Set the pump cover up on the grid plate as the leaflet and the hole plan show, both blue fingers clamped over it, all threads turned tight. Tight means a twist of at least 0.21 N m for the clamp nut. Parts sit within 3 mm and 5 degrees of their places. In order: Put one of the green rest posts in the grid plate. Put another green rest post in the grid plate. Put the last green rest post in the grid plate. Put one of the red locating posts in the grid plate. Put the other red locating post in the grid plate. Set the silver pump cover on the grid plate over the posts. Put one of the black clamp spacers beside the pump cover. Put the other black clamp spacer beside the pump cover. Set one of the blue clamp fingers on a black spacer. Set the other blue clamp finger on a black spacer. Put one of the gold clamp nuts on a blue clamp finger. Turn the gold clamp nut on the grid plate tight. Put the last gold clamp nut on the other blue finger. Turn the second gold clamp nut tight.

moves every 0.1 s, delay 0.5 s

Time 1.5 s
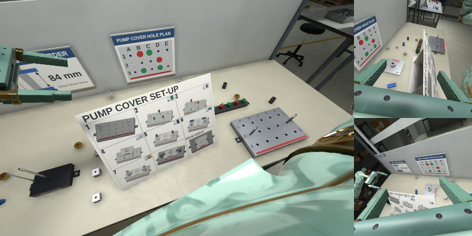C554 R546509333419536546556526578110e618556301 L437548314578544545546510412110e375555227

hold
B495501503
B482502509
B467503517
R502497493 L502497494 B455504523
B449505526
B450505526
B457505522
B470504515
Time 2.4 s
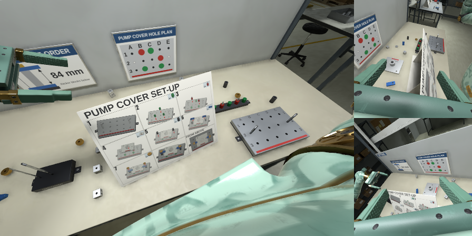C554 R546509333419536546556527578110e618556300 L437548313578544545546509412110e375555226

hold
hold
hold
hold
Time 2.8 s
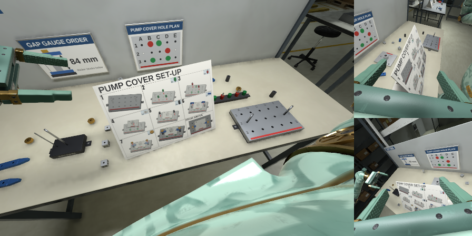C553 R546509333419536546556526579110e617556303 L437548314578544545546510412110e374555231

hold
hold
hold
hold
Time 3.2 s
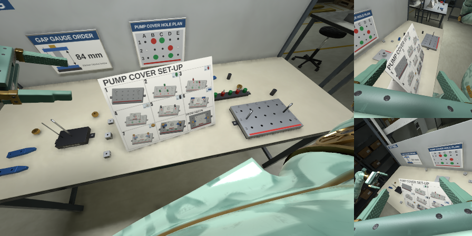C554 R546509333419536546556526578110e618556301 L437548314578544545546510412110e375555227

hold
hold
R501509504499501498460
R501520510497502496460
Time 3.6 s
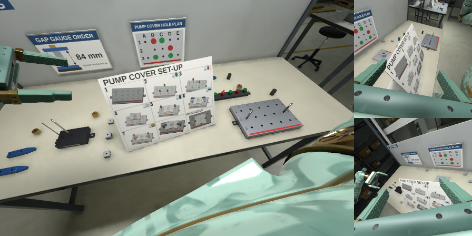C554 R546509333419536546556526579110e618556301 L437548314578544545546510412110e375555227

R502531515496503494460
R503539518495503492465
R503545520494504491500
R503547522493505490500
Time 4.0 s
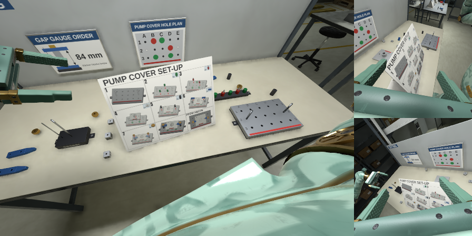C554 R546509333419536546556526578109e618556301 L437548314578544545546510412110e375555227

R504549522493505490500
R504549522494505490500
R504548522494505490500
R504548523493505489500
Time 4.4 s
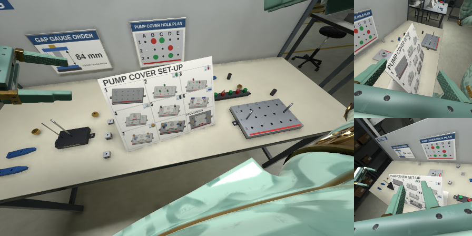C554 R547524340425547546562525574035e617561299 L437548314578544545546510412110e375555227

R504548523493505489500
R504548522494505490500
R505548522494505490500
R505547522494505490500e499494506
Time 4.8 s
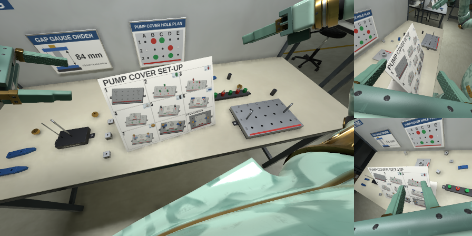C554 R548545350436561546570522568035e618567294 L437548314578544545546510412110e375555227

R504547523494505490500
R504548523494505490500
R504547522494504490500
R504546521494504490500e488500519
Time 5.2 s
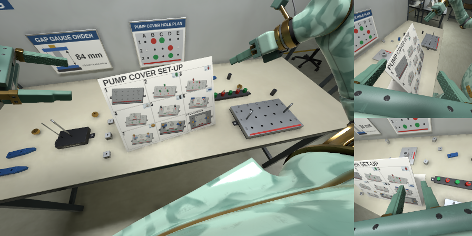C554 R550566359449575543577517561035e619566293 L437548314578544545546510412110e375555227

R503544521495505490500e483510519
R502542520495505491500e479516519
R501536517496504492500
R500529513497503494500
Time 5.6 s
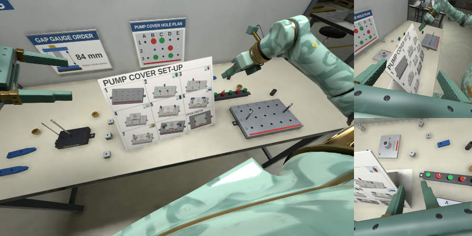C554 R551588369464585538583511554035e618562297 L437548314578544545546510412110e375555227

R500520509498502496500
R500512505
R499506502
hold
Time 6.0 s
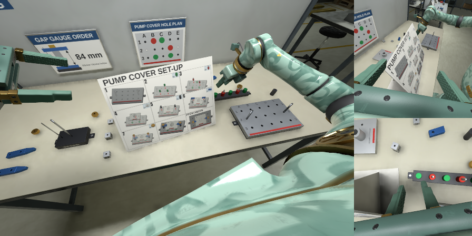C554 R553607377479592532587503549035e611565304 L437548314578544545546510412110e375555227

hold
hold
hold
hold
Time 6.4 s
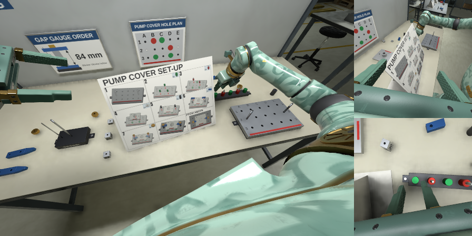C554 R553615380484594529588500547035e606569308 L437548314578544545546510412110e375555227

R501498500
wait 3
R500505500
R501511501
R501519503
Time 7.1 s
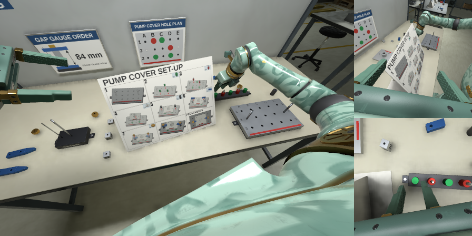C554 R553615381484594530588500547035e606569308 L437548314578544545546510412110e375555227

R500523504
R499522505
R498517505
R498511503
R499506501
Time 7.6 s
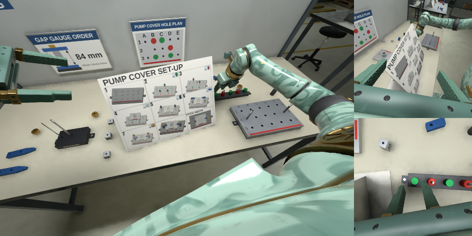C554 R553617381484594530588500547035e605570308 L437548314578544545546510412110e375555227

R500503501
hold
R500499500
R500499499500500500465
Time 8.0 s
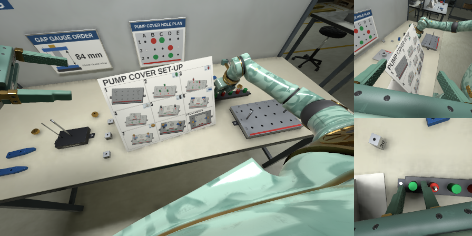C554 R553626383484594530588500547035e602575308 L437548314578544545546510412110e375555227

hold
hold
hold
R500499500
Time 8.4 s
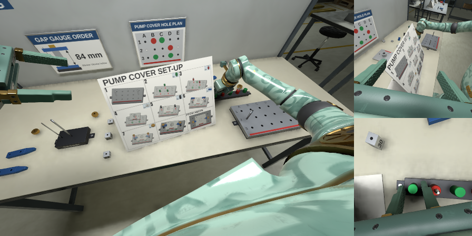C554 R553628384484594530588500547035e601576308 L437548314578544545546510412110e375555227

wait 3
R500490499
R501480499
R505473498500502500500
R510471496499504500500
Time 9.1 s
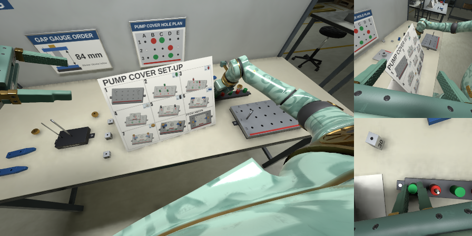C554 R553628383484594530588500547018e601576308 L437548314578544545546510412110e375555227

R524474491499507500500
R538481485499509500500
R542490481500509500500
R541497479500509500500
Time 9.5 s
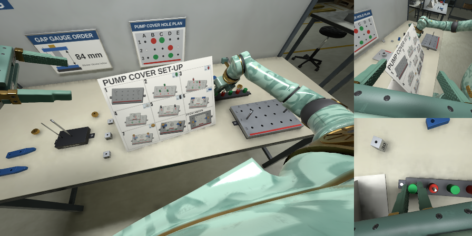C554 R553623383484594530589500546018e602574308 L437548314578544545546510412110e375555227

R535500478499508500500e524481473
R528500476499507500500e516499471
R526500474500507500500e512511468
R527501469500508500500e511514463
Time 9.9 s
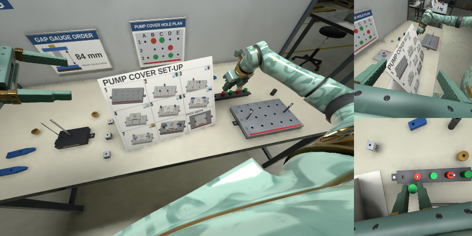C554 R564613379488594531593500536018e611565305 L437548314578544545546510412110e375555227

R529501462499510499500
R528501456499511499500
R526502454499511499500
R524504455499510499500
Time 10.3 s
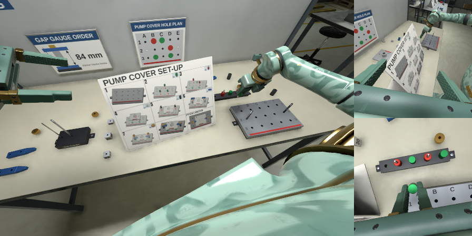C554 R578613370490594532597501526018e622559293 L437548314578544545546510412110e375555227

R522508458499510500500
R518512466500509500500
R513516476500507500500
R507516485499504500500
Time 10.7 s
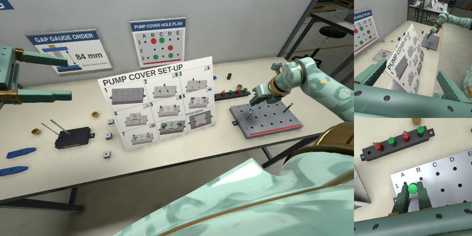C554 R589613353495594534599501512018e626565274 L437548314578544545546510412110e375555227

R503514493499502500500
R501508498
R500503499
hold
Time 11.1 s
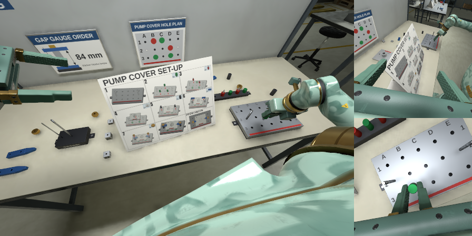C554 R598616338500594534600500499018e626570254 L437548314578544545546510412110e375555227

hold
hold
R499500500
R497501500500500499500
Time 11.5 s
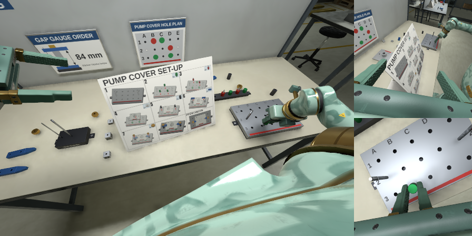C554 R599621335501594533600500496018e624572249 L437548314578544545546510412110e375555227

R496503500
R498504500
R500504500
R500505500
R500505500
R500505500
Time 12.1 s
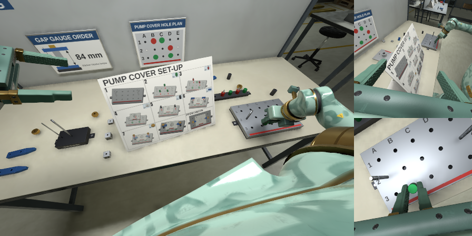C554 R599621335501594533600500496018e624572249 L437548314578544545546510412110e375555227

R500505500
R500505499
R500504499
hold
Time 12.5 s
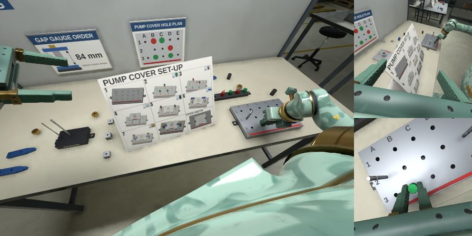C554 R598624335502594533600500496018e624573250 L437548314578544545546510412110e375555227

R500501500
hold
R500500500500500500500
hold
